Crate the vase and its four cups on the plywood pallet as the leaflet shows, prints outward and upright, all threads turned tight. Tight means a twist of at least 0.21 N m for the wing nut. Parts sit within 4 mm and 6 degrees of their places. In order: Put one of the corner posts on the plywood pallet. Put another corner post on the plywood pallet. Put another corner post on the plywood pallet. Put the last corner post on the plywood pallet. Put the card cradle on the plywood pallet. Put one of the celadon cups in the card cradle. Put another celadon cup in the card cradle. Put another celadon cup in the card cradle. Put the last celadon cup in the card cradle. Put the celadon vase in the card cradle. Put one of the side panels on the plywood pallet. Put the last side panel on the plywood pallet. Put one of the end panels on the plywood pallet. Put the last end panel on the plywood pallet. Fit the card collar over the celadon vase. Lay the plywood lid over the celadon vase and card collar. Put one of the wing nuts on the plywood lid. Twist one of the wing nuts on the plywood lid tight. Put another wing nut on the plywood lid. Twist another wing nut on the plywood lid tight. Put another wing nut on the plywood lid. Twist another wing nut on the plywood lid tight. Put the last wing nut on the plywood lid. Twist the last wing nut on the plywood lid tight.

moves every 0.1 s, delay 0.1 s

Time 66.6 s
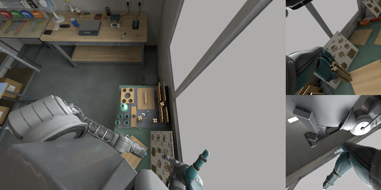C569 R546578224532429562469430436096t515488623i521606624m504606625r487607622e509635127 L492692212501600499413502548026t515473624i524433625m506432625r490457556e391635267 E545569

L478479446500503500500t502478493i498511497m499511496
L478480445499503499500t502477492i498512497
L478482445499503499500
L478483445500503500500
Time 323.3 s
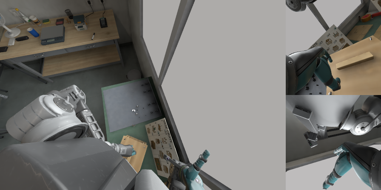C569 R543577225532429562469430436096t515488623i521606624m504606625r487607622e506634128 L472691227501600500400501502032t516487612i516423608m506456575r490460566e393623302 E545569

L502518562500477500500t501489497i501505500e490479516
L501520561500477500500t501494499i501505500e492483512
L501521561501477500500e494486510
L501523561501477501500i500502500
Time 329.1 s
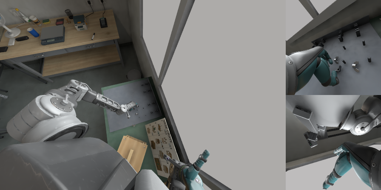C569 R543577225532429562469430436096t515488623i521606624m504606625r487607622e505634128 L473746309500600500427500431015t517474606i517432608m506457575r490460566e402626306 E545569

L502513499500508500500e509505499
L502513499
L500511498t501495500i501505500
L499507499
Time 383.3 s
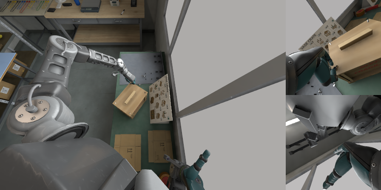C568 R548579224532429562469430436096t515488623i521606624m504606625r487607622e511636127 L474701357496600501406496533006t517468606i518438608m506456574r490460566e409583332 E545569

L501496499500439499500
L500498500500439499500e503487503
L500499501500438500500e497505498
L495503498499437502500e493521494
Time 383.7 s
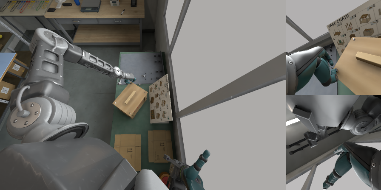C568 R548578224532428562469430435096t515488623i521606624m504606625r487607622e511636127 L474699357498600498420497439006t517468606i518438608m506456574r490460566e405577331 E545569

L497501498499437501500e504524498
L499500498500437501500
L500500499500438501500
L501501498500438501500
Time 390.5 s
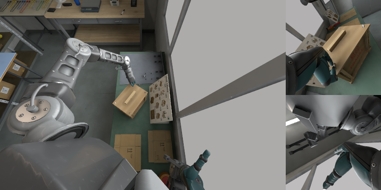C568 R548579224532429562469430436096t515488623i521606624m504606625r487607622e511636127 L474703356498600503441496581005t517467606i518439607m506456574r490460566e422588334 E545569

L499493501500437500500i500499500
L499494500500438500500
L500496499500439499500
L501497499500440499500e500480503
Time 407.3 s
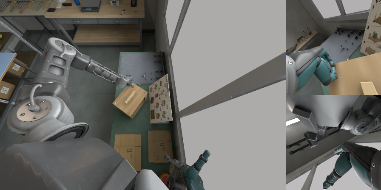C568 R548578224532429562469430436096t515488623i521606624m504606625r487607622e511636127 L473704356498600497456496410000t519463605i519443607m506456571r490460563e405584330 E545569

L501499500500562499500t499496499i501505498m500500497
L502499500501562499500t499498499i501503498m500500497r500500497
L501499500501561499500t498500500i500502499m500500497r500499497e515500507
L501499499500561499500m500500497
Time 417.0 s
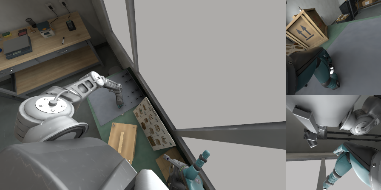C569 R541575222532429562469430436096t515488623i521606624m504606625r487607622e504633125 L434751319500600500489501599026t516482607i516425607m506457574r490459566e422621314 E545569

hold
Li500505500
Li500505500
Li501505500
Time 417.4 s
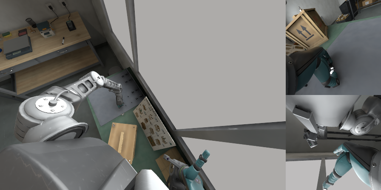C569 R541575222532429562469430436096t515488623i521606624m504606625r487607622e504633125 L433751319500600500489500599019t517477607i517430608m506457574r490459566e422621315 E545569

Lt500498500i501505500
Lt500497500i501505500
Lt500496500i500505500
Lt500496500i500505500
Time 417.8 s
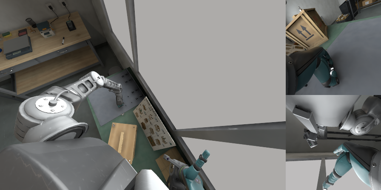C569 R541575222532429562469430436096t515488623i521606624m504606625r487607622e504633125 L433751319500600500489500599013t517474607i518436608m506457574r490459566e422621315 E545569

Lt500496500i500505500
Lt500500499i500501499
Lt500498498i500502498m500500499r500500499
Lt500497498i500503498m500500497r500500497
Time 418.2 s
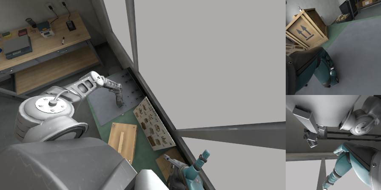C569 R541575222532429562469430436096t515488623i521606624m504606625r487607622e504633125 L433751319500600500489500599010t517472606i518439607m506457574r490459565e422621315 E545569

Lt501496499i501504499
Lm500500497r500500497
Lt500497499i500504499m500500497r500500497
Lt500497499m500500497
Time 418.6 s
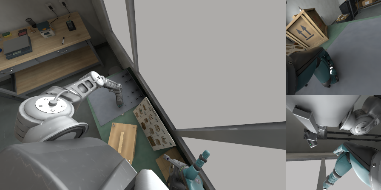C569 R541575222532429562469430436096t515488623i521606624m504606625r487607622e504633125 L434751319500600500489500599006t518469606i518441607m506457570r490459561e422621315 E545569

Li501504499m500500497r500500497
L500496499m500500497
L499491499i501504498m500500497r500499498
L491490499t499497499i500505499m500499498
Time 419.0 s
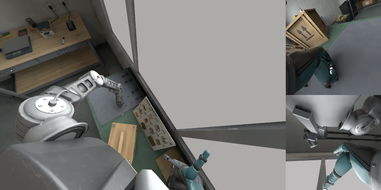C569 R541575222532429562469430436096t515488623i521606624m504606625r487607622e504633125 L434750319500600500489500599004t518468606i519443607m507457566r490459559e421620315 E545569

L482492497r500499499
L478499495i501504498r500499499
L481505496
L489509498
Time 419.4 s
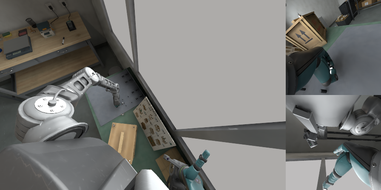C569 R541575222532429562469430436096t515488623i521606624m504606625r487607622e504633125 L426748317500600500489500599003t518467606i519443608m507456565r490458557e415617317 E545569

L496509499i500503499
L500506500t500499500i500501500
Lt500501500i500499500
Lt500504501i500497499
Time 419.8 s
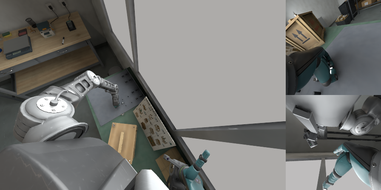C569 R541575222532429562469430436096t515488623i521606624m504606625r487607622e504633125 L425751317500600499489501599003t518467606i519442609m507456565r490458557e416619315 E545569

Lt500506501i500496499
Lt499509501i498490499m500501504r500501504
Lt500504499i499493500m500500506r500502506
Lt500501499m500501507r500502506
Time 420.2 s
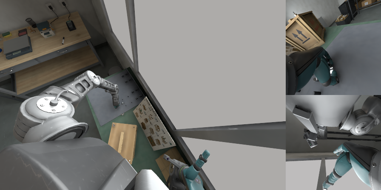C569 R541575222532429562469430436096t515488623i521606624m504606625r487607622e504633125 L425751317500600500489500599016t517475607i517433607m507456568r490459561e416619315 E545569

Lt500498499m500500505r500501505
hold
Lm500500502
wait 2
L499493500e498490508
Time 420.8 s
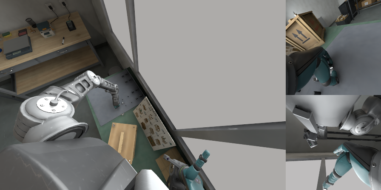C569 R541575222532429562469430436096t515488623i521606624m504606625r487607622e504633125 L425751317500600500489500599014t517473606i518432608m507457574r490460566e416619315 E545569

L499486500500499500500
L499484502500491500500
L499488502500481500500
L498492502500473500500
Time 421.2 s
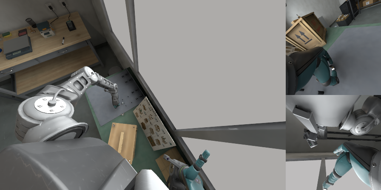C569 R541575222532428562469430436096t515488623i521606624m504606625r487607622e504633125 L425747317500600500484500599014t517473606i518432608m506457574r490460566e413614319 E545569

L498494503500469500500
L497495503499467500500
L497496503500466500500
L498496503500468499500
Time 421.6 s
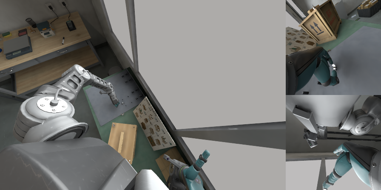C569 R541575222532429562469430436096t515488623i521606624m504606625r487607622e504633125 L424744319500600499440500580014t517473606i518432608m506457574r490460566e401610317 E545569

L498496503500471499500
L499497502500478499500
L499498501500486500500
L500499501500493500500
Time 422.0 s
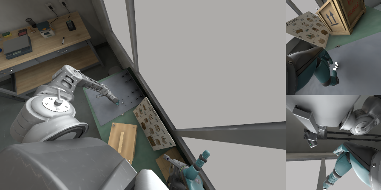C569 R541575222532429562469430436096t515488623i521606624m504606625r487607622e504633125 L423742319500600500415500553014t517473606i518432608m506457574r490460566e395608315 E545569

hold
hold
hold
hold
hold
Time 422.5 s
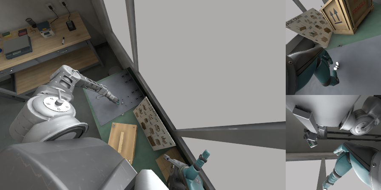C569 R541575222532429562469430436096t515488623i521606624m504606625r487607622e504633125 L423742320500600500413500549014t517473606i518432608m506457574r490460566e394608315 E545569

hold
L502501498500494500500
L504502497500486500500
L505504494500478500500
L507505494500472500500
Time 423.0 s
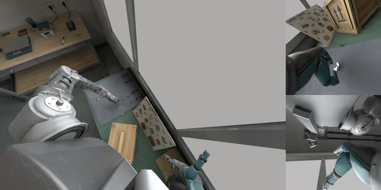C569 R541575222532429562469430436096t515488623i521606624m504606625r487607622e504633125 L424743318500600500406500533014t517473606i518432608m507457574r490460566e391608313 E545569

L507506494500472500500
L505507495500477500500
L503513497500487500500
L500517499500495500500
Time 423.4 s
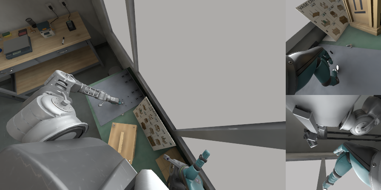C569 R541575222532429562469430436096t515488623i521606624m504606625r487607622e504633125 L426746316500600499400500502014t517473606i518432608m506457574r490460566e388612307 E545569

L496513501
L490505501
L488499500
L489497500
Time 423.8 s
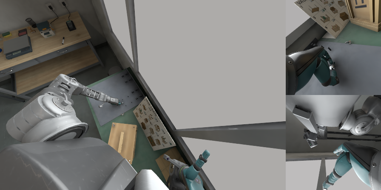C569 R541575222532429562469430436096t515488623i521606624m504606625r487607622e504633125 L424750317500600499400500501014t517473606i518432608m507457574r490460566e389615305 E545569

L490497500
L489497501
L488498501
L489498500
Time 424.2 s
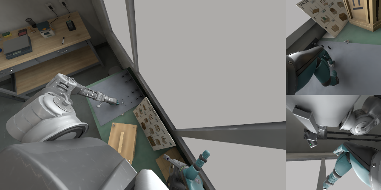C569 R541575222532429562469430436096t515488623i521606624m504606625r487607622e504633125 L419748317500600499400500501014t517473606i518432608m506457574r490460566e387613305 E545569

L494492500500502500500
L499486500500504500500
L504487502500510500500
L508493502500516500500
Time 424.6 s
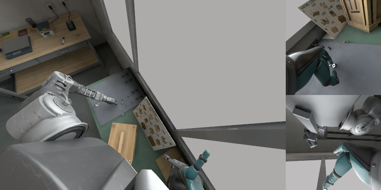C569 R541575222532429562469430436096t515488623i521606624m504606625r487607622e504633125 L418744317500600500400500508014t517473606i518432608m506457574r490460566e385609307 E545569

L511496503500519499500
L510497503500519500500
L509497502500518500500e515498513
L509497502500517500500
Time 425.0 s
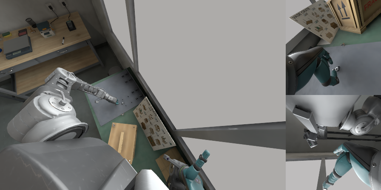C569 R541575222532429562469430436096t515488623i521606624m504606625r487607622e504633125 L422743318500600500406500534014t517473606i518432608m506457574r490460566e390608312 E545569

L506498503500512500500
L503499501500508500500
hold
L502500500
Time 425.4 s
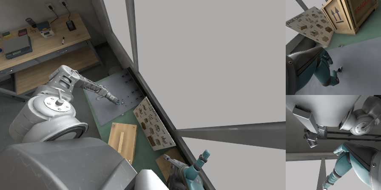C569 R541575222532429562469430436096t515488623i521606624m504606625r487607622e504633125 L424742319501600500411501546014t517473606i518432608m506457574r490460566e393608314 E545569

hold
hold
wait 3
L499502498500506500500
L498505497500513500500
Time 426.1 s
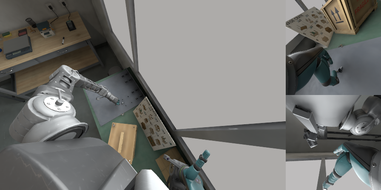C569 R541575222532429562469430436096t515488623i521606624m504606625r487607622e504633125 L424742319501600500412501547014t517473606i518432608m507457574r490460566e394608314 E545569

L498507496500520500500
L496509496500522501500
L497512497500518501500
L499514498500510500500
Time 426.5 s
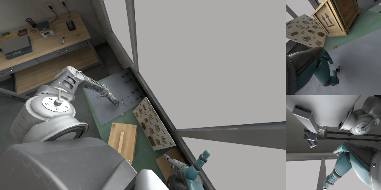C569 R541575222532429562469430436096t515488623i521606624m504606625r487607622e504633125 L423745317500600500428500569014t517473606i518432608m507457574r490460566e400612315 E545569

L500514498500504500500
L499512499t500496500i500505500
L500507501
Lt500496500i500505500
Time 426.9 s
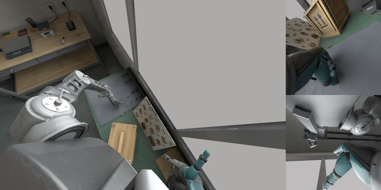C569 R541575222532429562469430436096t515488623i521606624m504606625r487607622e504633125 L423750316500600500432501573013t517473606i518433608m507457574r490460566e404617312 E545569

Li500505500
Lt500498500i500505500
Lt500498500i500505500
Lt500497500i500505500
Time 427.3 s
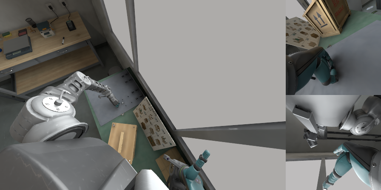C569 R541575222532429562469430436096t515488623i521606624m504606625r487607622e504633125 L423751317500600500432500573005t517468606i518440608m507457574r490460566e404618312 E545569

Lt500497500i500503500
Lt500500499i500502499m500500499
Lt501498498i501503497m500500497r500500497
hold
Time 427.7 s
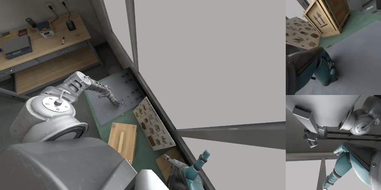C569 R541575222532429562469430436096t515488623i521606624m504606625r487607622e504633125 L423751317500600500432500573003t517468606i518443608m507457574r490460566e404618312 E545569

Lt501496498i501504498m500500497r500500497
Lt500497499m500500497r500500497
Lm500500497
Lm500500497r500500497
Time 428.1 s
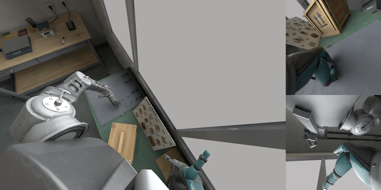C569 R541575222532429562469430436096t515488623i521606624m504606625r487607622e504633125 L423751317500600500432500573002t518466606i519443608m507457569r490460561e404618312 E545569

hold
L500497500m500500497r500499498
L500493500
L499486500
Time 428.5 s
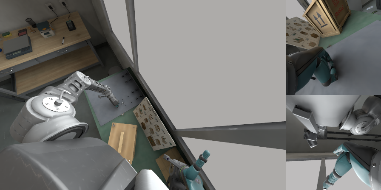C569 R541575222532429562469430436096t515488623i521606624m504606625r487607622e504633125 L423750316500600500432500573002t518466606i519443608m507457566r490459558e403616313 E545569

L500481500m500499499r500499499
L503474498500498500500
L507468493500495500500
L515462484500489500500
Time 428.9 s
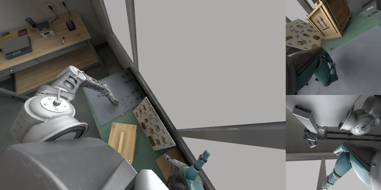C569 R541575222532429562469430436096t515488623i521606624m504606625r487607622e504633125 L423741316500600500430500572002t518466606i519443608m507456565r490458557e396605318 E545569

L523459474500483500500
L530459467499479500500
L532463466499478500500
L525473473499483500500
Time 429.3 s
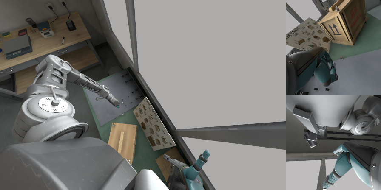C569 R541575222532429562469430436096t515488623i521606624m504606625r487607622e504633125 L433725305499600500415499552002t518466606i519443608m507456565r490458557e385591318 E545569

L517483481500488500500
L513488488500491499500
L512489488500492499500
L511489488500492500500
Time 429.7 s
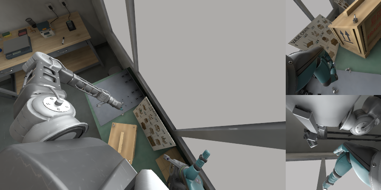C569 R541575222532429562469430436096t515488623i521606624m504606625r487607622e504633125 L440718298499600500407499538002t518466606i519443608m507456565r490458557e381589316 E545569

L511490487500492500500
L511491488500493500500
L510491489500493500500
L511491491500493500500
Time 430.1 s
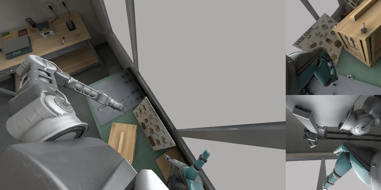C569 R541575222532429562469430436096t515488623i521606624m504606625r487607622e504633125 L445714292499600500403499526002t518466606i519443608m507456565r490458557e375589310 E545569

L509492490500494500500
L510492490500494500500
L509492490500493500500
L510492490500493500500
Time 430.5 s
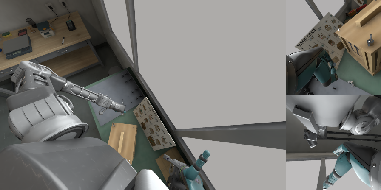C569 R541575222532429562469430436096t515488623i521606624m504606625r487607622e504633125 L449710288498600500401498517002t518466606i519443608m507456565r490458557e370592303 E545569

L514490486500490500500e489509479
L525482475500483500500
L533475464500477500500
L536474459500473501500
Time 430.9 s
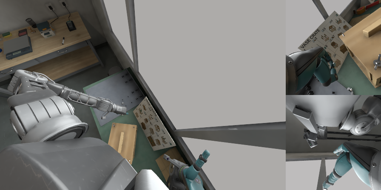C569 R541575222532428562469430435096t515488623i521606624m504606625r487607622e504633125 L457705280498600499400498498002t518466606i519443608m507456565r490458557e364600288 E545569

L537477462500473501500
L535483464500475501500
L529490470500479500500e516530423
L519500480500487500500
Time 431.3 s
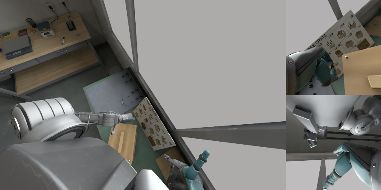C569 R541575222532429562469430436096t515488623i521606624m504606625r487607622e504633125 L471696265497600498408497462002t518466606i519443608m507456565r490458557e366615252 E545569

L509506491501494500500
hold
L501502499
L500501500
